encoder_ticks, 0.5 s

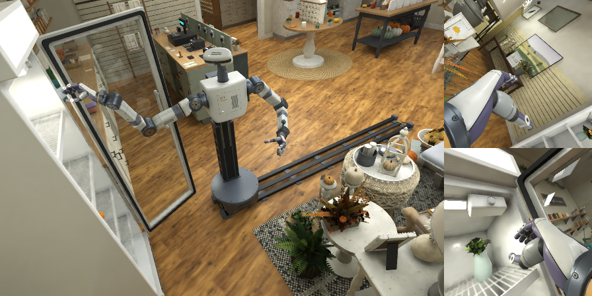R joints 13 76 56 86 -38 -63 80, 174 -865 1022, 12 -99 -3, -71 -11 70, 35, tips 15 22 124, 21 72 125, 4 72 125, -13 73 122, -28 74 109. L joints -12 42 -17 116 -12 15 140, 460 137 492, 20 -97 14, -98 -21 -5, 96, tips 15 12 123, 21 -106 124, 4 -106 125, -13 -107 122, -28 -104 102. Torso joints 745. Base. Camera 1516 -471 1524, -74 20 -64, 35 93 -12
2192,2917,2687,3029,1612,1330,2964,35,15,22,124,21,72,125,4,72,125,-13,73,122,-28,74,109,1913,2531,1851,3371,1910,2218,3639,96,15,12,123,21,-106,124,4,-106,125,-13,-107,122,-28,-104,102,745,0,0,2048

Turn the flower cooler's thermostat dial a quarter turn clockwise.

2188,2906,2692,3036,1607,1333,2964,36,15,21,124,21,72,125,4,71,125,-13,73,122,-28,75,109,1911,2525,1850,3361,1906,2227,3636,96,15,12,123,21,-106,124,4,-106,125,-13,-107,122,-28,-104,102,797,0,0,2048
